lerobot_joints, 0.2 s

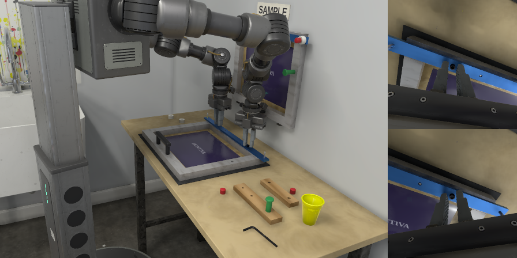R joints 83 23 -125 84 -52 -3 -52, 528 -233 48, 0 0 -100, 41 -91 1, 16. L joints 64 -11 -71 28 -76 -32 118, 574 3 49, 0 0 -100, -5 -100 0, 16. Torso joints 878. Base. Camera -388 -1095 602, 56 74 -37, 81 -59 3
{"right_j1.pos": 83.3, "right_j2.pos": 22.6, "right_j3.pos": -125.5, "right_j4.pos": 83.8, "right_j5.pos": -51.7, "right_j6.pos": -2.6, "right_j7.pos": -51.7, "right_grip.pos": 14, "left_j1.pos": 64.0, "left_j2.pos": -11.4, "left_j3.pos": -71.4, "left_j4.pos": 27.6, "left_j5.pos": -75.6, "left_j6.pos": -32.0, "left_j7.pos": 118.0, "left_grip.pos": 14, "t1.pos": 877.6, "forward.pos": 0.0, "left.pos": 0.0, "turn_left.pos": 0.0}

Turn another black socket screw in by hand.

{"right_j1.pos": 83.2, "right_j2.pos": 22.5, "right_j3.pos": -125.4, "right_j4.pos": 83.6, "right_j5.pos": -51.8, "right_j6.pos": -2.6, "right_j7.pos": -51.5, "right_grip.pos": 0, "left_j1.pos": 64.1, "left_j2.pos": -11.6, "left_j3.pos": -71.5, "left_j4.pos": 27.3, "left_j5.pos": -75.4, "left_j6.pos": -31.9, "left_j7.pos": 117.6, "left_grip.pos": 0, "t1.pos": 877.6, "forward.pos": -0.1, "left.pos": 0.0, "turn_left.pos": 0.0}
